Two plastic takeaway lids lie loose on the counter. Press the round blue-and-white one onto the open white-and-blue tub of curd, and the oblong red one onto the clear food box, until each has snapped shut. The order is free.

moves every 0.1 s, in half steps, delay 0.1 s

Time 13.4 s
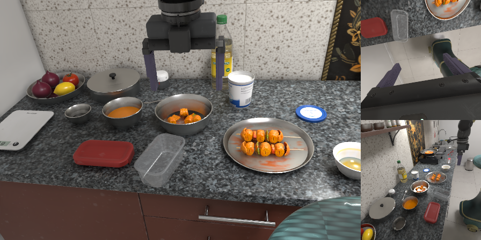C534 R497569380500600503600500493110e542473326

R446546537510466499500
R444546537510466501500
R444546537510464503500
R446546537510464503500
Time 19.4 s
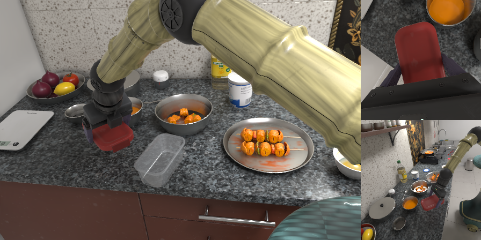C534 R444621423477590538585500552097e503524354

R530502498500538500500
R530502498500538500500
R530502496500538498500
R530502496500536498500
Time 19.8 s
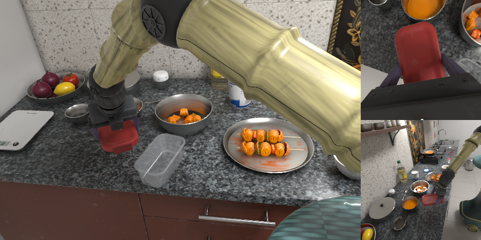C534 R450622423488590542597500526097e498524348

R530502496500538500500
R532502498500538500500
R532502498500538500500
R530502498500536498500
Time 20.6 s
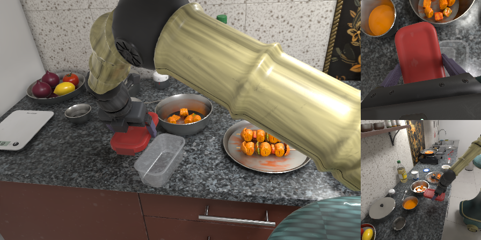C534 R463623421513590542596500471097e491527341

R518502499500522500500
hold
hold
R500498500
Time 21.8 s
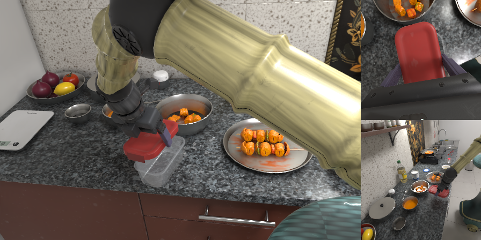C534 R474624412520593532590496457097e492522339

R519504479494502498500
R509510487
R504518496
R500522500
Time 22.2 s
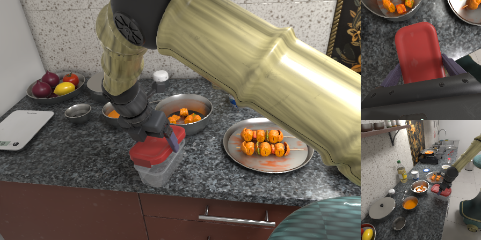C534 R478625408521593529590493457097e494519339

R500516500
R504510492
R505504484
R503504486506500498500
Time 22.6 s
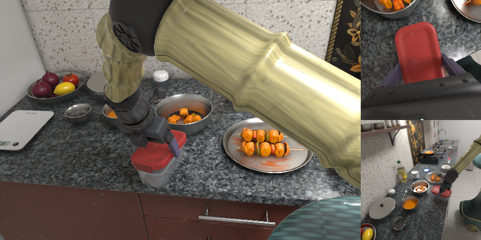C534 R479629407521593529590493457097e493521338

R502508494512500495500
R502512496514498495500
R500510498512498499500
R502508500510500505500
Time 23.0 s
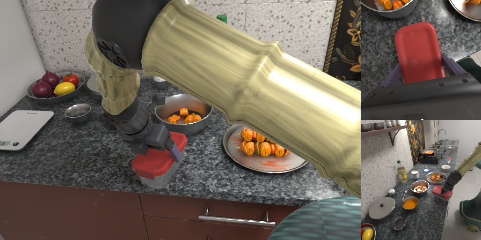C534 R479631406523590537590495457097e488523333

R502508500506500508500
R500504500504500506500
R500502500
hold
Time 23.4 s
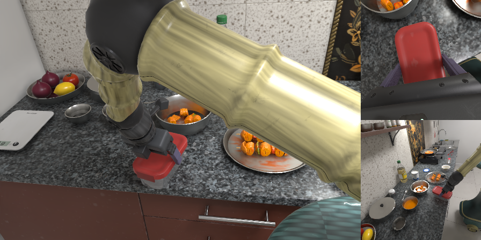C534 R479632406519590540590500457097e488523331

hold
R500500500500500500513
hold
hold
hold
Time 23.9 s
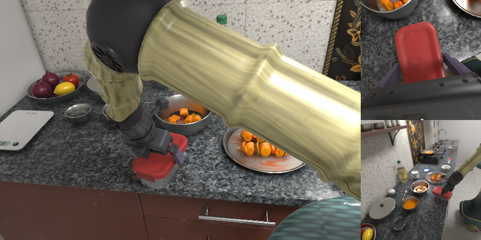C534 R479632406519590540590500456110e488523332

R500486500494500502500
R502462502482500507500
R502456504475500513500
R502474502473500514500e568462570
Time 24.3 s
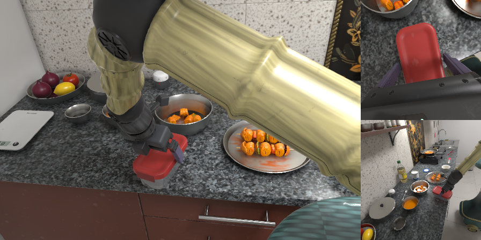C534 R479627406516593533590500457110e495516338

R500494500471500514500e562484569
R498502500471500514500
R500502500473500514462
R502502500473500514500
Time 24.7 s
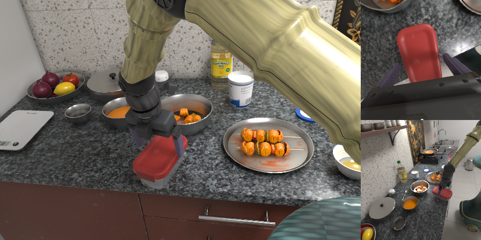C534 R479626406508599515590500457110e505514349

R500506500479502511500
R500512500488500507500
R500516498
R500518498500500500500
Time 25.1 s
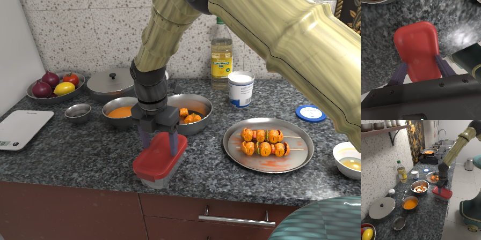C534 R479627406500600500590500456072e512516358

R500524498
R500532498
R500534498
hold
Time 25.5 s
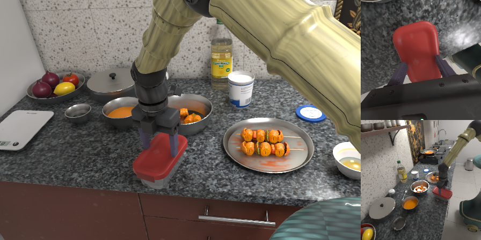C534 R479628406500600501590500457072e511517358

hold
R502510498
R506486502500500500538
R533462514502498498500
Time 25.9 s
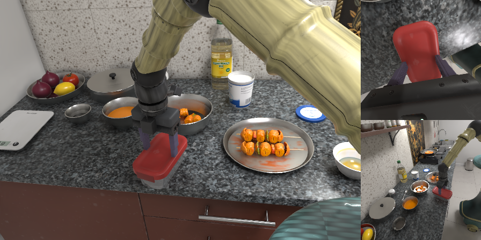C534 R479627407500600500590500457078e512516358

R562444527506496498500
R584458537510496497500
R591480545510494495500
R595494547510494495500
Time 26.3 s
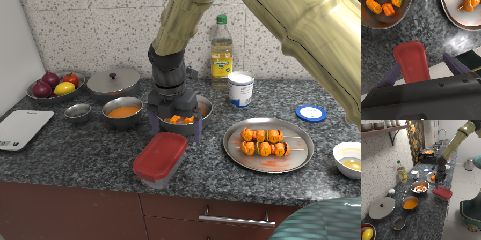C534 R496619414502600506592500460110e521508358

R597498547510494495500
R597498545510494495500
R597498547510494495500
R597500547510494495500
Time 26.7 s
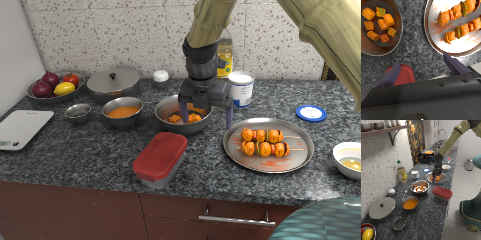C534 R516618424505599513593500464110e530505363

R597500545510494495500
R597498545510494497500
R597498545510494497500
R597500547510494497500
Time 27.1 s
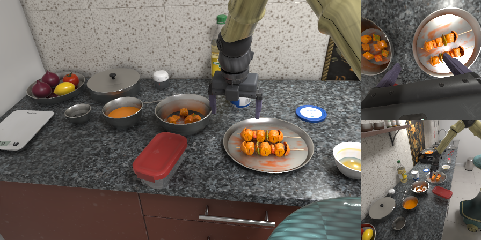C534 R537618434507598520595500469110e542505367

R595500547510494495500
R595500545512494495500
R595500545512494497500
R597498545510494497500
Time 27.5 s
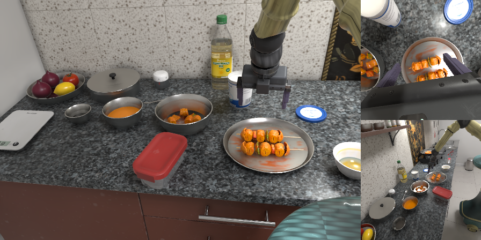C534 R555619442508596527596500472110e551506371

R599498546510494497500
R597500547510494497500
R595502547512492497500
R593514543512492497500
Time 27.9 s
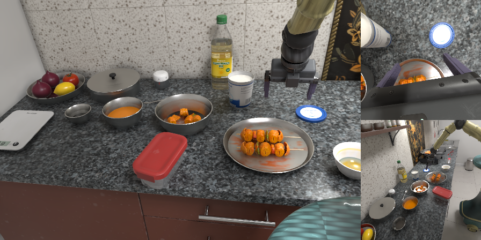C534 R579619453508593535598500478110e570510375

R588532541510494497500
R574556536510496499500
R560570529510496499500
R541568518
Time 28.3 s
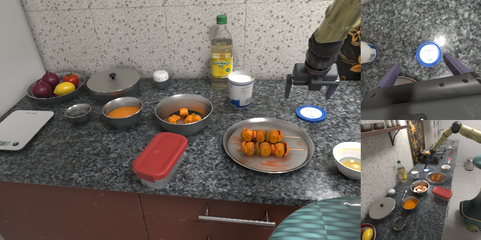C534 R595629461508590542598500482110e583522380

R523556511
R508532506
hold
hold
